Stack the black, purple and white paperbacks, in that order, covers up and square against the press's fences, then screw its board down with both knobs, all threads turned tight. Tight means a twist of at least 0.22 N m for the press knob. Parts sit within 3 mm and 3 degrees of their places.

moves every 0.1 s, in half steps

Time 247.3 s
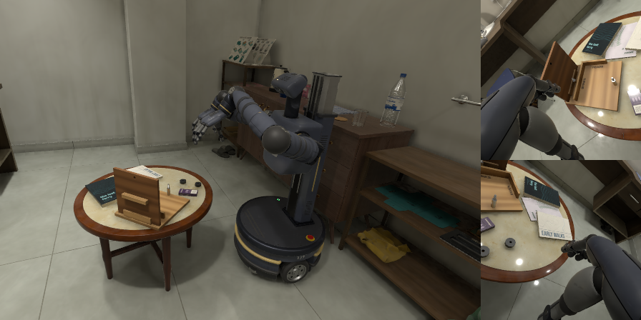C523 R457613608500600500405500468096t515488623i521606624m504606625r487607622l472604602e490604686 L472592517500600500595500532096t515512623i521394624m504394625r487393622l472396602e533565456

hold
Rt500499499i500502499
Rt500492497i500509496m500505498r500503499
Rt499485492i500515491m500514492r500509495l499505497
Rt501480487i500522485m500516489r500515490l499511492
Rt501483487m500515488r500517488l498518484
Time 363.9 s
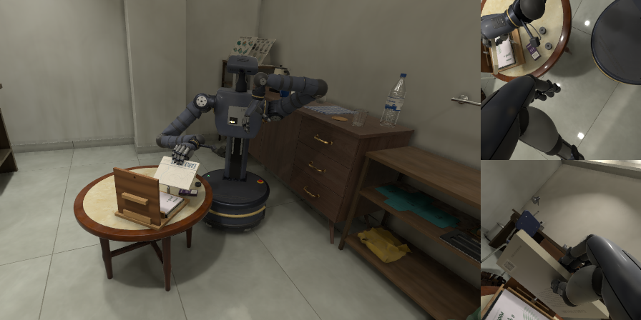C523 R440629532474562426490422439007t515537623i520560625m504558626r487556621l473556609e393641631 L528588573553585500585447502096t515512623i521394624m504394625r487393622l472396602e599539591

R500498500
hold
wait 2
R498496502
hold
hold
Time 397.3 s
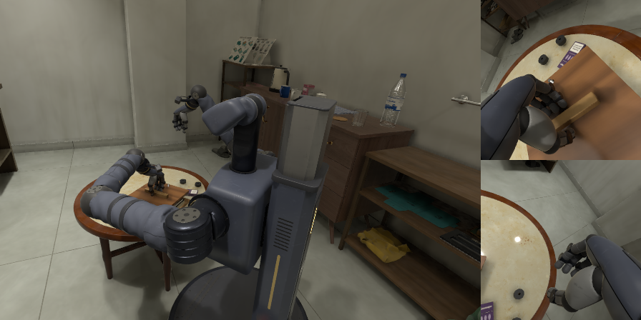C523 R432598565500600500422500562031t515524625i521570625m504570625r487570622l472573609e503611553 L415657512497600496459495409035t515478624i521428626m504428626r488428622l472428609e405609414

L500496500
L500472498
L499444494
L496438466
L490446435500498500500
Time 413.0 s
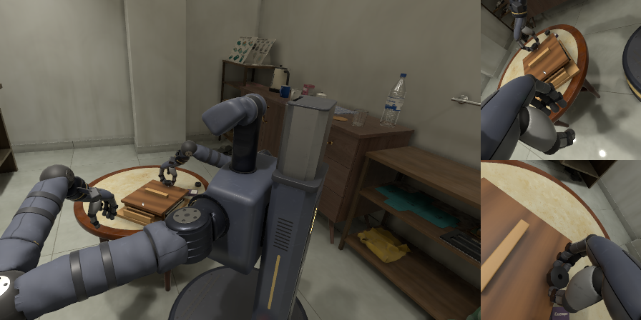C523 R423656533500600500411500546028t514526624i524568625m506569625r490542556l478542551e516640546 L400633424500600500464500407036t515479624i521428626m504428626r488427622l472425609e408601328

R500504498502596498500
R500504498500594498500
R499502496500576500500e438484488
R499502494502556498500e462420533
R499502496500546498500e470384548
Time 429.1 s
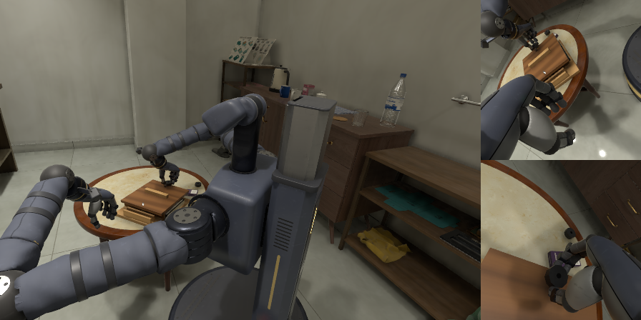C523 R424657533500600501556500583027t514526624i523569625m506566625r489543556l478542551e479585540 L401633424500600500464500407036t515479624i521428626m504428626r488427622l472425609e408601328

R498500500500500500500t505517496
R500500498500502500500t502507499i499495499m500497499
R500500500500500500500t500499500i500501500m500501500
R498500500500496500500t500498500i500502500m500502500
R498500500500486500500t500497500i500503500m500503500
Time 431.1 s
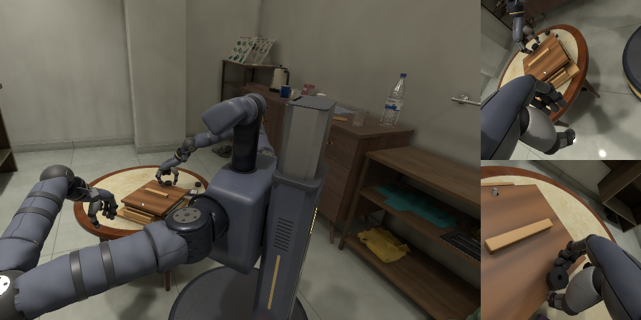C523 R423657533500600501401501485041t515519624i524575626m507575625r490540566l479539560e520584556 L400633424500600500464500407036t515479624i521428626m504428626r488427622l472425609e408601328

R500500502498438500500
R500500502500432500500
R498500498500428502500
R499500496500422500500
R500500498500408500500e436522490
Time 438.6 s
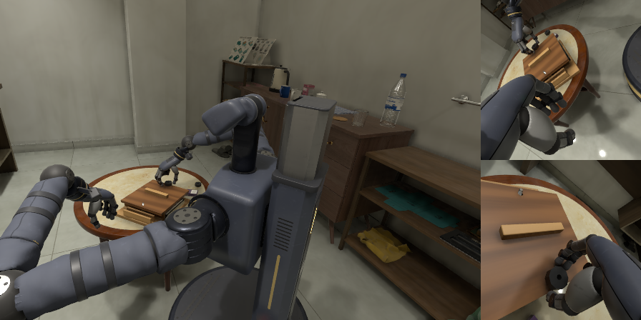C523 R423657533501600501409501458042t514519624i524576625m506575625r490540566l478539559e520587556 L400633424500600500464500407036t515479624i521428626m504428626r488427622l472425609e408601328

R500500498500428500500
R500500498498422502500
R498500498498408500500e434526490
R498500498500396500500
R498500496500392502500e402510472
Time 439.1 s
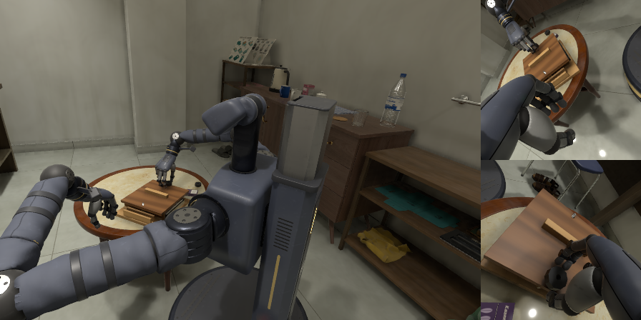C523 R423657533500600500470500404042t514519624i524576625m506575625r490540566l478539559e506595554 L400633424500600500464500407036t515479624i521428626m504428626r488427622l472425609e408601328

R500500498500392500500
R500498500502390500500
R502500498502390500500e407500452
R502502498502392500500
R500500500502392500500t501505500i500495500m500495500
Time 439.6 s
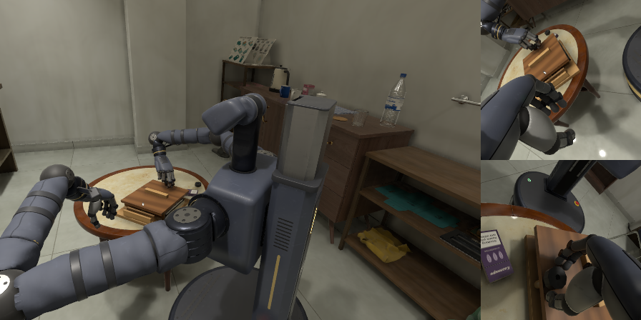C523 R423657532499600499566500425042t514519624i524576625m506575625r490540566l478539559e481596544 L400633424500600500464500407036t515479624i521428626m504428626r488427622l472425609e408600328

R500502500504390499500t501511500i500489500m500489500e446492459
R500500502504402499500t500507501i500492501m500493501
R500498502504442499500t500504499i499501500m500500499r500500499
R500500502504476499500t501510497i499498499m500500498r500500497l501501498
R500500502502490500500t501517495i499494498m500496497
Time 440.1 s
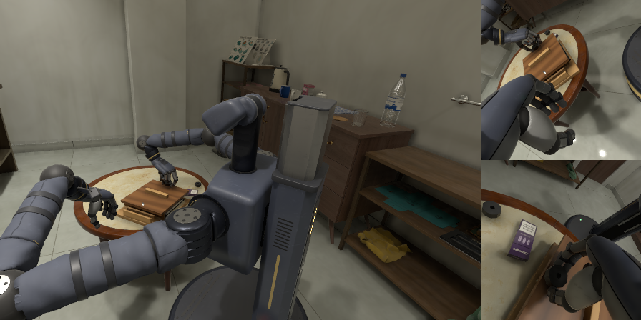C523 R423658532500600500597500474029t515526624i523571625m506568624r490540564l479539558e473595537 L400633424500600500464500407036t515479624i521428626m504428626r488427622l472425609e408601328

Ri499493498r500500497l501501497
R502498502502502500500t501517496i499489498m500493499r500500497e500494500
R502498502502518500500l500500498e500496502
R500498500502554500500t501518495r500500497l500500498
R500500502500584500500t502514496i499492498m500495498l500500498e527512523
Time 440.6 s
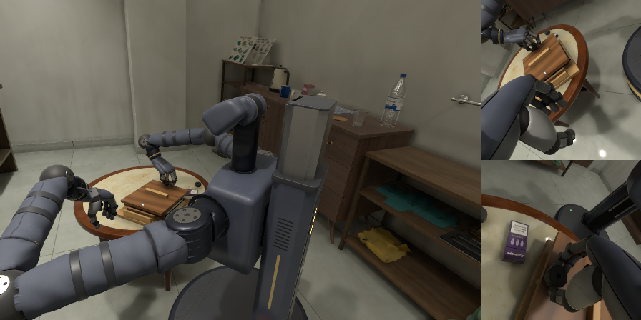C523 R423657533500600500587500450027t514526624i524569625m506567624r490540560l479540555e474595538 L400633424500600500464500407036t515479624i521428626m504428626r488427622l472425609e408601328

R500500502500598500500t502513497i499494498m500496499r500501497l500501498
R500498502500602500500t503515496i499493498m500495498r500501497l500501498e558502541
R500498502500604500500t503518495i499492498l500501498
R500498502500604500500t504519495m500494498r500501498l500501498
R502498500500604500500e597496546
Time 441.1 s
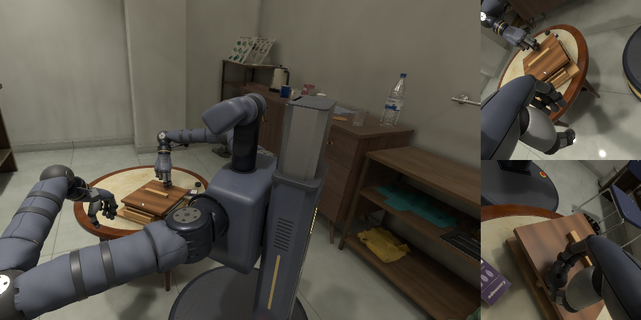C523 R423658533501600501509501400027t514526624i524569625m506567624r490541557l478541552e490597549 L400633424500600500464500407036t515479624i521428626m504428626r488427622l472425609e408601328

R502498500500604500500r499501499
R502498500500604502500m499494498r499502499e597480532
R502498500500602502500
R502498498498596502500
R502498498498588502500e562472508
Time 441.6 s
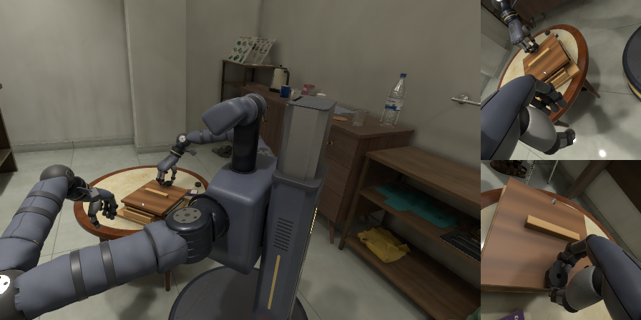C523 R423658534501600500425501434027t514526624i524569625m506566624r490543556l478542551e514593556 L400633424500600500464500407036t515479624i521428626m504428626r488427622l472425609e408601328

R502498498500578500500 L500500500
R501498496500566500500e522458497
R501498496500560502500
R501500496502560502500t505519495i499491498e510474497
R501500496502560500500e502502500
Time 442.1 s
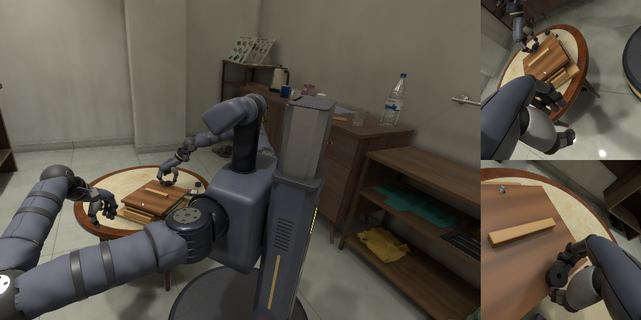C523 R423658534501600500401501489027t513526624i523569625m506567624r490543556l478542551e520583556 L400633424500600500464500407036t515479624i521428626m504428626r488427622l472425609e408601328

R499500496500560500500e502520504
R499500496500562500500e495534505
R499500496500576500500e478540503
R499500496502594500500
R499500496502602502500
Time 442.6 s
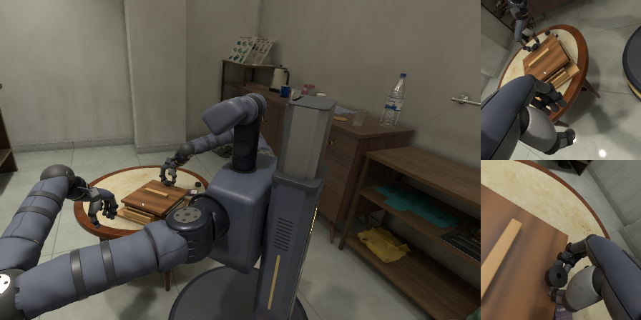C523 R424658534501600500419501558027t514526624i524569625m506566624r490543556l478542551e516591556 L401633424500600500464500407036t515479624i521428626m504428626r488427622l472425609e408600328

R497500494502602502500
R498500496502602500500t506519495e402496472
R498500496502604498500e396486463
R498500496502604498500
R496500497502604500500e414502459
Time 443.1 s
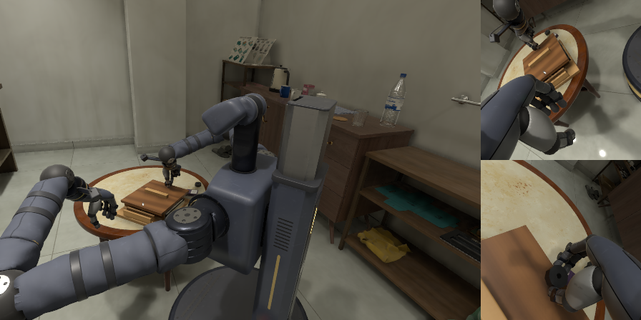C523 R424658533500600500502500600027t514526624i524569625m506566624r490543556l478542551e493590549 L400633424500600500464500407036t515479624i521428626m504428626r488427622l472425609e408601328

R496500497502604500500e421482454
R496500497502598498500e431470452
R496498499502564500500e457478467
R496498501500524500500
hold
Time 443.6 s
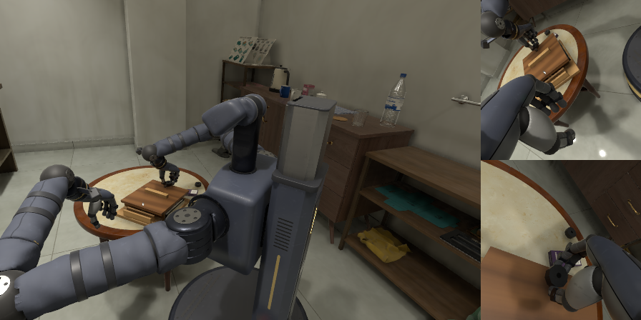C523 R424658533500600500556500583027t515527624i524570625m506567624r490543556l478542551e479586541 L400633424500600500464500407036t515479624i521428626m504428626r488427622l472425609e408601328

hold
R498500500500502500500t504514496i499492498m500494498
R500500500t501505499i500497499m500498499
Rt500499500i500501500m500501500
R498500500502496502500t500498500i500502500m500502500
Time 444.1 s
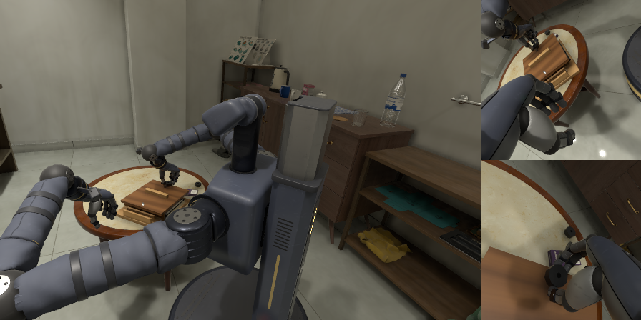C523 R424658532500600500557500582029t515525624i524571625m506568624r490543556l478542551e479586541 L400633424500600500464500407036t515479624i521428626m504428626r488427622l472425609e408601328

R498500500502486502500t500497500i500503500m500503500
R498500502500472500500t500496500i500504500m500504500
R499500504500442500500t500494500i500504500m500506500r500499502l500499503e528482516
R500498502500412500500i500502500m501504501r500498506
R502498502500398500500m501503501r500499504l501498506
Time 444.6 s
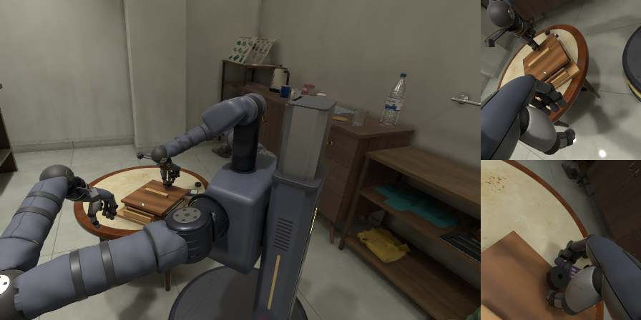C523 R423657533500600500507500600041t515519624i524576625m506575625r490541560l478541554e485583544 L400633424500600500464500407036t515479624i521428626m504428626r488427622l472425609e408600328

R500500502498394500500r501497504e580488538
R500500502498394500500r501498504l500500503
R500498500500396502500l500500502e593500534
R500498500500396502500r500500502l500500502
R500500500498398500500r499501502l501499502e588508523
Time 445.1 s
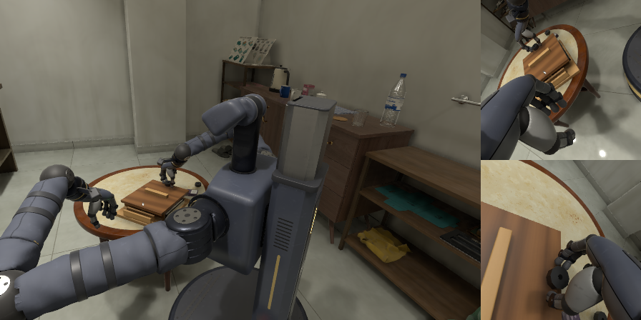C523 R423658533501600501421500561042t515518624i524576625m506575625r491539564l478539559e508582554 L400633424500600500464500407036t515479624i521428626m504428626r488427622l472425609e408601328

R498500502498408502500
R498500502498418502500e547494506
R500500502498426500500
R498498502498434500500
R498498502498440500500e511518505
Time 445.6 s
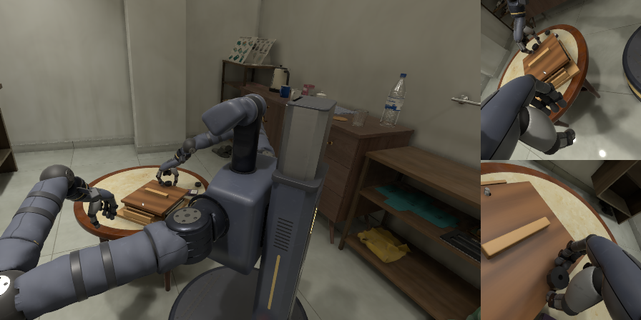C523 R423658533501600500400501493042t515518624i524576625m506575625r490540566l479539560e520582555 L400633424500600500464500407036t515479624i521428626m504428626r488427622l472425609e408601328

R498498502498442502500e507538507
R498500502500440502500
R500500502500434500500
R500500498500432500500
R498500498498424502500
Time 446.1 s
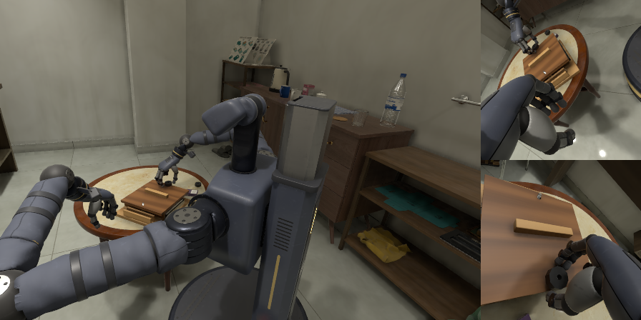C523 R423658533500600501421501438042t515518624i524576625m506575625r490540566l479539560e518591556 L400633424500600500464500407036t515479624i521428626m504428626r488427622l472425609e408601328

R498500498498410500500
R500500498500402500500
R500500498500396502500e412516477
R500500498500394500500
R498500498500394500500e402502458
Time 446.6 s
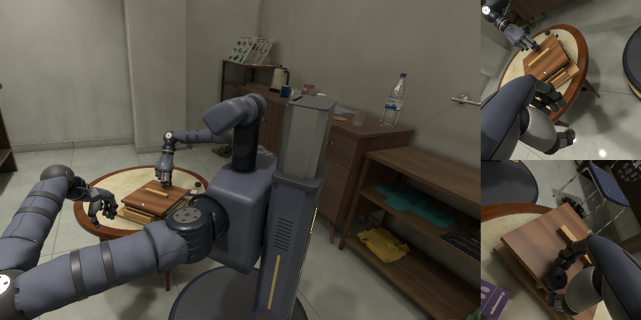C523 R423657533500600499504499400042t515518624i524576625m506575625r490540566l479539560e497597552 L400633424500600500464500407036t515479624i521428626m504428626r488427622l472425609e408601328

R500502498502394500500
R500500500504394499500
R500500500504394499500t500507500i500493500m500492500e425492451
R500500500502394500500t500502500i500499500m500499500
R502498500502414500500t501508499i500497500m500496499r500500499l500500499
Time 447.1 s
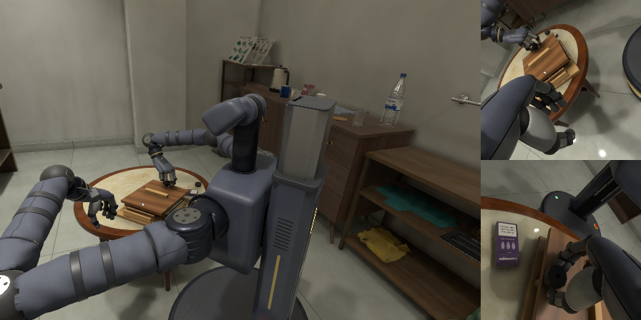C523 R423658532499600498585500447035t515522624i524572625m507572625r490540566l479539560e477597540 L400633424500600500464500407036t515479624i521428626m504428626r488427622l472425609e408601328

R502500502504452499500t500504500i500495500m500495500r500500501l500501500
R500500502504480499500t500499500i500495500m500495500l500501500
R500500500502492498500i500495500m500496500r500500501l501500500
Rt500504499i500498499m500499499
R498500502502502500500t501512498i499495499m500496498r500500497l500500498
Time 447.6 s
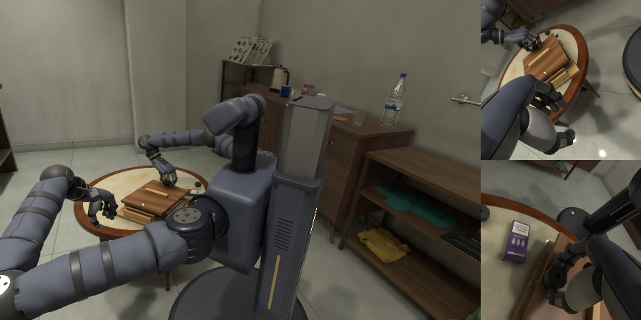C523 R423658532501600500592499461030t515523624i524569625m507567625r490540566l479539559e474597538 L400633424500600500464500407036t515479624i521428626m504428626r488427622l472425609e408601328

R498500502502524502500t501513498l500500497e507494505
R500500502502560502500i499493499m499495499r500500497
R500498502500586500500t502512497i499492498m499494498r500500497l501501497
R500500502498598500500t502514497i499491498m499493498r500500497e553506537 Le500498500
R500500502500602500500t503516496m500493497r500500497l501501498
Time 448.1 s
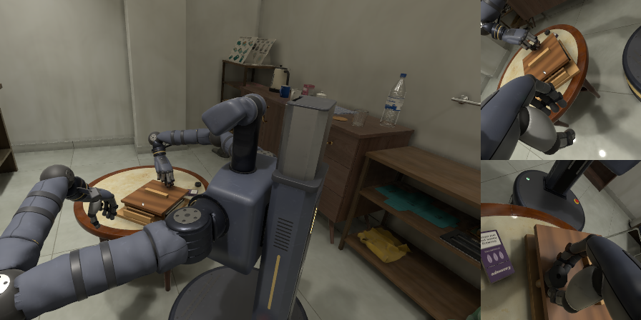C523 R423658533500600501548501412027t514525624i524568625m506566625r490540561l479540555e481597544 L400633424500600500464500407036t515479624i521428626m504428626r488427622l472425609e408600328

R500498502500604500500t503518495i499490497m500492497r500500497l500500498
R500498502498604500500l500500498e591498545
R502498502498602500500r500501497l500500498
R502498502500602500500l500501498e595486532
R502498500500602502500
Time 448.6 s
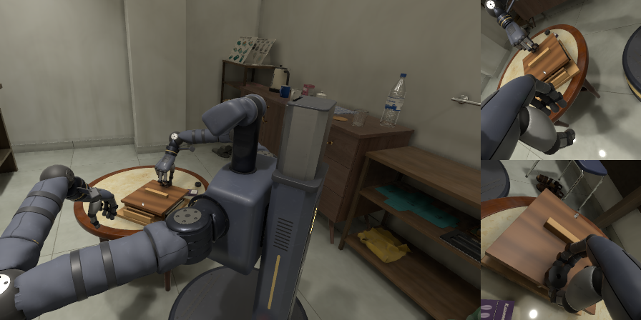C523 R423658534501600501455501411027t513525624i524568625m506566624r490541557l478541552e504596554 L400633424500600500464500407036t515479624i521428626m504428626r488427622l472425609e408600328

R504498499500598502500
R504498498498588502500t505518496i498491498m500493498r500501499l500501499e566472510
R502498498500578500500
R502498498500572500500e526458499
R501500496500566502500t505518495r499502499
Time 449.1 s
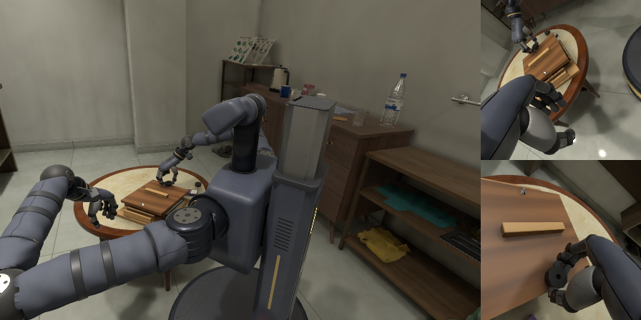C523 R423658534501600500406501467027t514525624i524568625m506566625r490542556l478542551e519588556 L400633424500600500464500407036t515479624i521428626m504428626r488427622l472425609e408600328

R503500496500562500500e516484500
R503500496500562500500e510512503
R501500496500568500500e501536504
R501500496502572500500e490542503
R501500496502582500500
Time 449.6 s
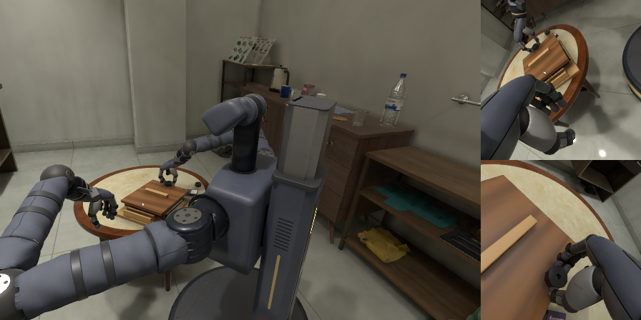C523 R424658534501600500404501530027t514525624i524568625m506566625r490543556l478542551e521592557 L400633424500600500464500407036t515479624i521428626m504428626r488427622l472425609e408600328

R501500494502592500500
R499500494502572502500
R498500496502534502500
hold
hold
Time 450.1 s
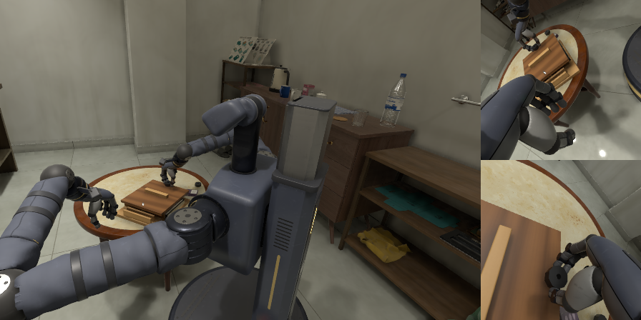C523 R424658534500600500425499566027t513525624i524568625m506566625r490543556l478542551e512593556 L400633424500600500464500407036t515479624i521428626m504428626r488427622l472425609e408600328

R498500496500522500500
R499500496500542500500
R498500496500550498500
R498500496500552498500
R498500496500552500500
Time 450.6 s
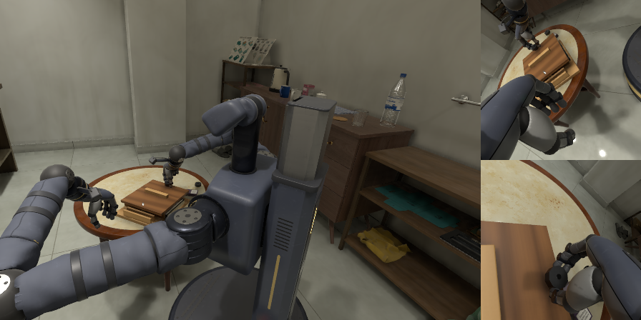C523 R424658533500600500456500590027t512525624i524568625m506567625r490543556l478542551e504594554 L400633424500600500464500407036t515479624i521428626m504428626r488427622l472425609e408600328

R498500496502552500500t508518495
R498500496502552500500
R498500496500552500500
R498500496500552500500t511518495e455500480
R498500496500548498500e455492478
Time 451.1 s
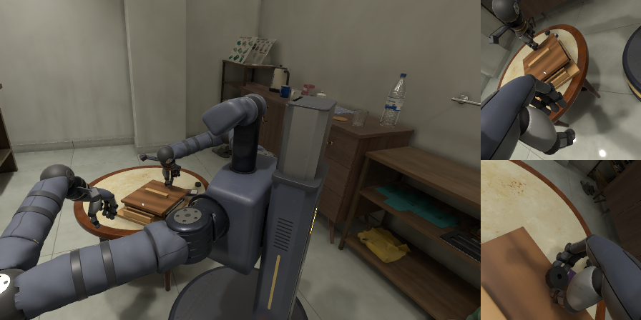C523 R424658533500600500502500600027t509526623i525568625m506567625r490543556l478542551e492595549 L400633424500600500464500407036t515479624i521428626m504428626r488427622l472425609e408600328

R498500496500530498500t514518495i497490497m499491496 Le500504500
R498500498500512500500
hold
Rt516518495
Rt511514497i498492498m500494498
Rt504504499i499497499m500498499
Rt500499500i500501500m500501500
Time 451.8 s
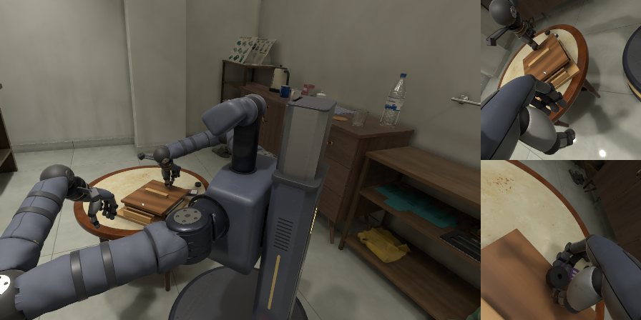C523 R424658533500600500511500599027t508526623i525568625m505568625r490543556l478542551e489595548 L400633424500600500464500407036t515479624i521428626m504428626r488427622l472425609e408601328

Rt500498500i500502500m500502500
R500498498t501497500i500503500m500503500
Rt501496500i500504500m500504500
Rt504493501i499507500m500507500r500498504l501498503
Rt505495501i499505500m501506500r500499504l501497504
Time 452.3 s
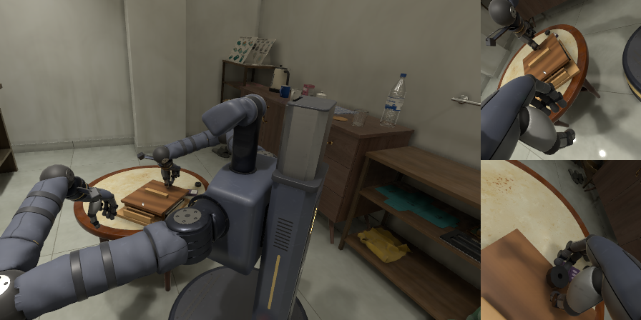C523 R423658533500600500511500599041t510519624i524575625m505574625r490542558l478541552e489595548 L400633424500600500464500407036t515479624i521428626m504428626r488427622l472425609e408601328

Rt505497501m501503500r500498507l500499504
Rl501498503
Rr500500504l501498503
Rt501500500r500500502l501499503
Rr500500502
Rr500500502
Rl500500501
